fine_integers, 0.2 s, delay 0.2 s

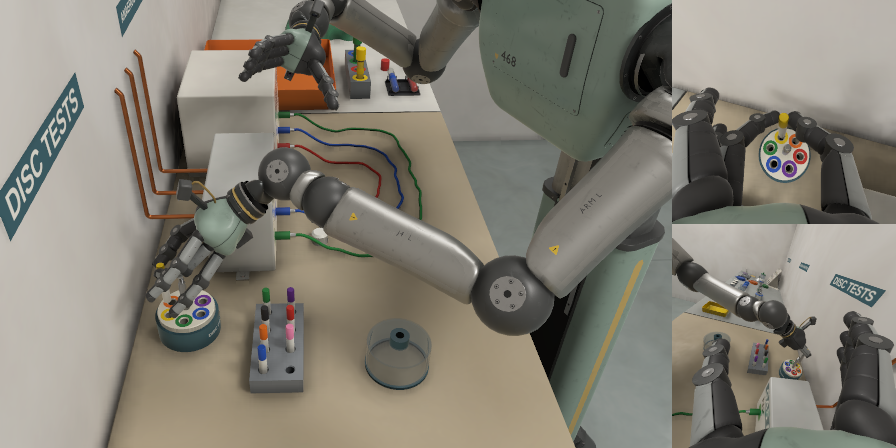R 422 -239 339, 51 86 -7, 79 -44 42, 126, tips 0 -75 145, 23 74 147, 0 74 147, -23 74 147. L 695 -100 154, 81 -13 -57, -17 -99 -1, 6, tips 0 12 144, 23 -78 145, 0 -11 146, -23 -78 145. Base. Camera 778 644 790, -35 -70 -62, -90 44 2
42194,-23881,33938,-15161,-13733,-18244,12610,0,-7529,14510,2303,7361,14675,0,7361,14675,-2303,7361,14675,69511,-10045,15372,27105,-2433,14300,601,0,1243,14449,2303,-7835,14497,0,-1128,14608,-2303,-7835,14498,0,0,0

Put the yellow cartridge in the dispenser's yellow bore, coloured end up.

42162,-23769,33978,-15154,-13756,-18251,12610,0,-7528,14510,2303,7360,14675,0,7360,14675,-2303,7360,14675,69554,-10064,13978,27100,-2288,14366,0,0,54,13898,2303,-7799,14514,0,768,13710,-2303,-7799,14514,-1,0,-1
